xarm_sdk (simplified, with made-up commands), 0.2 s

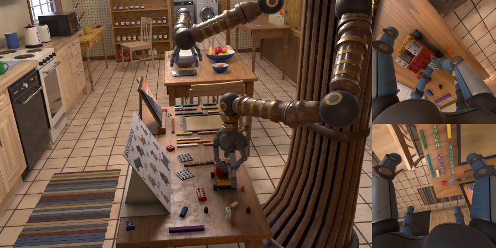R 259 -852 1074, 0 0 -100, 98 18 0, 195, tips 0 -110 179, 109 0 179, 0 109 179, -109 0 179. L 501 102 853, -1 -1 -100, -92 39 0, 10, tips 0 15 178, 116 0 177, 0 -14 179, -116 0 176. Base. Camera 1150 1199 1598, -36 -85 -39, -91 41 -4
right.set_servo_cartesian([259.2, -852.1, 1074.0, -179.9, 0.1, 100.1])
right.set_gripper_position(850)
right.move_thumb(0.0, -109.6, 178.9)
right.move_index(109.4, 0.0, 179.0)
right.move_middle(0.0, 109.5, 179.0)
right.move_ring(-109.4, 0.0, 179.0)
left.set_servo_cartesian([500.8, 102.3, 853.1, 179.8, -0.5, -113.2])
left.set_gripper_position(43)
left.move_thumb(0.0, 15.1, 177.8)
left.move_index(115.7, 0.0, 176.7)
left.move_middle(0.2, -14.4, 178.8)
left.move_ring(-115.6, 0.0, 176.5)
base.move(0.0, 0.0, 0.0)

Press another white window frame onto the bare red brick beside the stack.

right.set_servo_cartesian([259.2, -852.1, 1074.2, -179.9, 0.1, 100.1])
right.move_middle(0.0, 109.4, 179.0)
left.set_servo_cartesian([499.0, 101.6, 852.3, 179.8, -0.5, -113.3])
left.set_gripper_position(0)
left.move_thumb(0.0, 3.4, 171.1)
left.move_index(115.4, 0.0, 176.9)
left.move_middle(0.2, 3.9, 168.3)
left.move_ring(-115.7, 0.0, 176.4)
base.move(-0.1, -0.1, 0.0)
